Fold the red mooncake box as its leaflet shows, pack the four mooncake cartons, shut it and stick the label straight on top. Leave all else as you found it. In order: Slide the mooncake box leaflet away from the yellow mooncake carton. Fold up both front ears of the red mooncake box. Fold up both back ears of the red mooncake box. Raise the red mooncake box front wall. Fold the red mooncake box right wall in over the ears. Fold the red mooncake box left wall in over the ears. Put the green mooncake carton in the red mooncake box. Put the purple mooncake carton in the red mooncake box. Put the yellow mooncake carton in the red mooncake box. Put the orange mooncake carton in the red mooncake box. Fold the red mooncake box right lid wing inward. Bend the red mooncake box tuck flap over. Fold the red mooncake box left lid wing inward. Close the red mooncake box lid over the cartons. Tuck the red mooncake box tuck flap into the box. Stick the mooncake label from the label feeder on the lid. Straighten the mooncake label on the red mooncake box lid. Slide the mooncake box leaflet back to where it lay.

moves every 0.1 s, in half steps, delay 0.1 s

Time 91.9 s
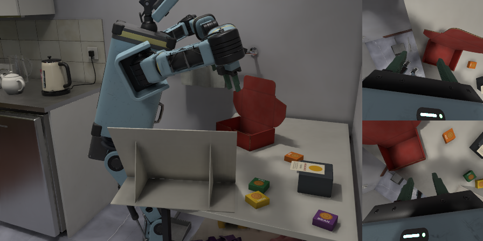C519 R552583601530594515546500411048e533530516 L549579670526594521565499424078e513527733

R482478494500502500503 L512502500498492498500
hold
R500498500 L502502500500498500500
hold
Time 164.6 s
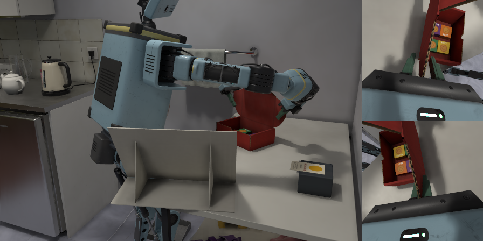C519 R610624627464577553583501555002e569565554 L572625679534577446417498444035e483581741

L500500500
hold
hold
hold
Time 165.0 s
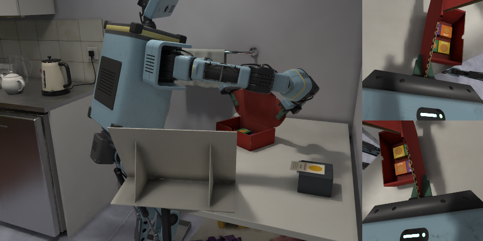C519 R610624627464577553583501555002e569565554 L572626679535577446417498444002e483581741

hold
hold
hold
L502500500
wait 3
R496500499500516500500 L497500497501484498500
R493500497500532500500 L497500495501468498500
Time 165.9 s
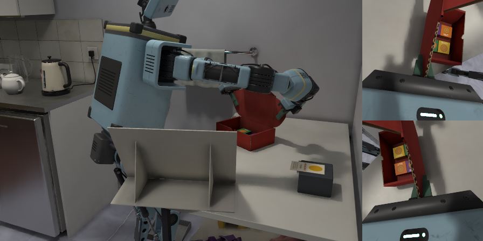C519 R610624627465577553584501554002e569565554 L573626679535577447418498443002e483581741

R489500496500538500500 L494500493502462500500
R489500498500538500500e481486453 L494500493500462500500
R490500500500538500500 L496500493502462500500
R490500500500538500500 L496500493502462500500
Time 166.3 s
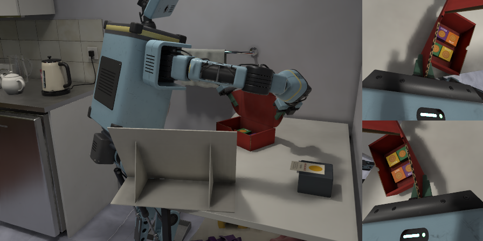C519 R609624626481577561596501529002e565563543 L571625678549577459437499422002e481580744

R490500500500538500500 L496500491501462498500
R490500500501538498500 L497502488501462498500
R490500500501538498500 L497502488501462498500
R490500500501538498500 L497502488503462497500
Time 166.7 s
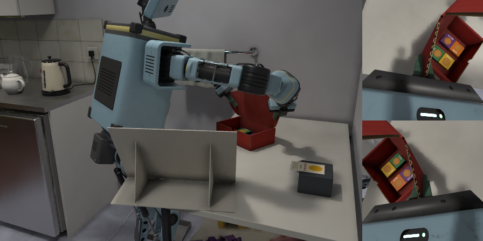C519 R607624625500576565600499500002e560561534 L570625676560576475461500408002e481582743

R490500502501538498500 L497502488503462495500e516516474
R490502502503536495500 L497502488503462495500
R490502502503534495500 L497502486503464493500
R490502502505534495500 L499502486504466493500
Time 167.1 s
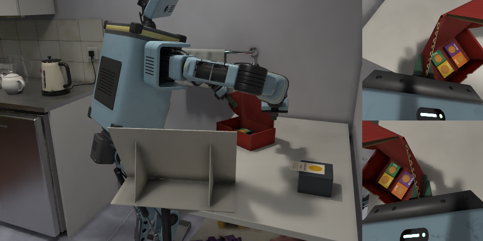C519 R605624625520574564596498472002e556560528 L569626674567574494489502401002e483586738

R488502503505532495500 L499502486504468493500
R489502505506532492500 L499502488504468491500
R489502505508532492500 L497504488504468489500
R487502505510532489500 L497504486505468486500
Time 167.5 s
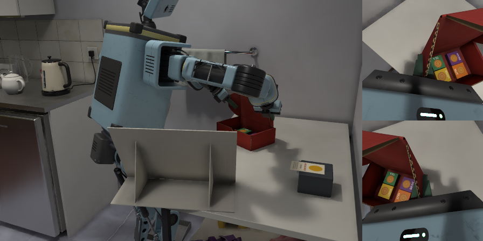C519 R602625625539570560586497448002e554561525 L569626672570570513515503401002e487591730

R486504503512532489500 L496506484507468484500e519518450
R486504503515530486500 L496508484508470480500e517516451
R487506505517528484500 L496508484507472478500
R487504505517528484500 L494508483509472477500
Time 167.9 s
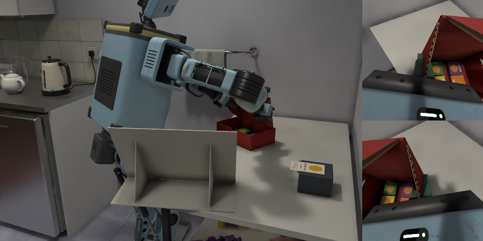C519 R600626625558560555570497429002e552565525 L568627670573560533539503408002e490595721

R487506505520524481500 L494510483510476475500
R486508503521518476500 L492514483512482472500
R484510502523512474500 L492516485515486470500
R484512502522510470500 L490516486517490469500
